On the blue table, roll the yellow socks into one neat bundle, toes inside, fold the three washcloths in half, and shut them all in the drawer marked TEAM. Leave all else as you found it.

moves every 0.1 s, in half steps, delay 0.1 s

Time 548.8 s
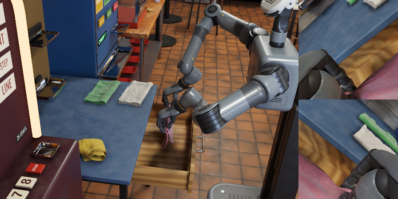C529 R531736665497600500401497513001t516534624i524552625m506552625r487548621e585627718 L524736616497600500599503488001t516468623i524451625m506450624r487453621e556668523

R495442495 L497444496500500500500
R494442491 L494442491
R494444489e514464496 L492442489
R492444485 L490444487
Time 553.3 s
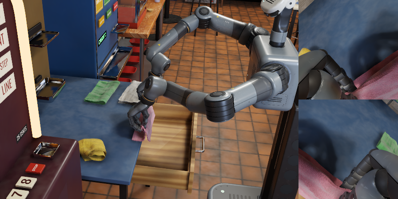C529 R501718636524597497404524513001t516534624i524551625m506551625r487548621e567624694 L495717587524597497596476488001t516468623i524451624m506451624r487453621e560648511

R500512500499498496500 L496512501499500496500
R498520502499500494500 L496520499499500494500
R496524503499500492500 L494524499499500492500
R494528501498500490500 L494530499498500490500
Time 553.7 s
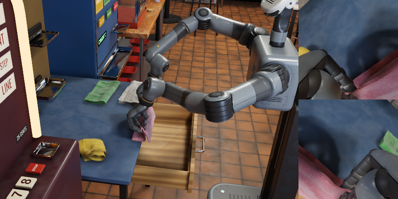C529 R501720636526596496404527512001t516534624i524551625m506551625r487548621e566626693 L495720587526596497596473489001t516468623i524451624m506451624r487453621e559649512

R494532501498500488500 L494532499498500490500
R496532501498500490500 L494530499498500490500
R496528503499500492500 L493526497499500492500
R498520502499500494500 L496520499499500494500
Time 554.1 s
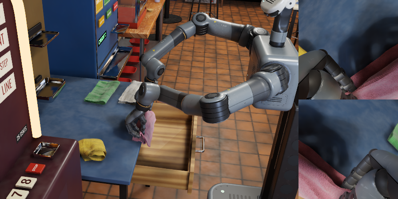C529 R500727636534594495407534512001t516534624i524551625m506551625r487548621e564633692 L494726587534594496593466489001t516468623i524451624m506451624r487453621e556652516

R498514502501500496500 L498514498499500496500
R498508502
R500504502
hold
